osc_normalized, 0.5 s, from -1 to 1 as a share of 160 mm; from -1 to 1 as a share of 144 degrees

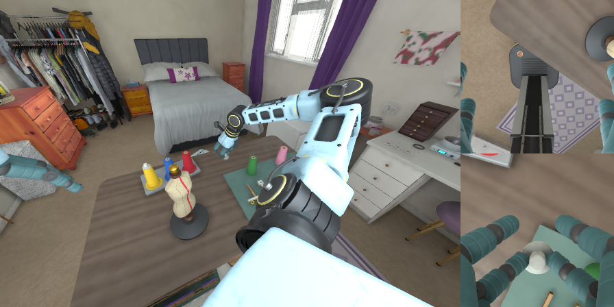R 410 -536 175, 36 -6 -93, -16 -99 0, 29, tips 19 -22 131, 19 23 131, -19 16 131, -19 -15 130. L 452 -14 404, 0 0 -100, 0 -100 0, 112, tips 19 66 131, 19 -66 131, -19 -66 131, -19 66 131. Base. Head -60 39. Camera 106 -66 627, 38 -67 -64, -87 -50 1

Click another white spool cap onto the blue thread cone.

[0.663, 0.385, 0.073, 0.000, -0.001, 0.070, 0.48, 0.000, 0.000, 0.000, 0.000, 0.000, 0.000, 0.000, 0.000, 0.000, 0.000, 0.000, 0.000, 0.000, 0.000, 0.000, 0.000, 0.000, 0.000, -1.00, 0.000, 0.000, 0.000, 0.000, 0.000, 0.000, 0.000, 0.000, 0.000, 0.000, 0.000, 0.000, 0.000, 0.000, 0.000, 0.000, 0.000]
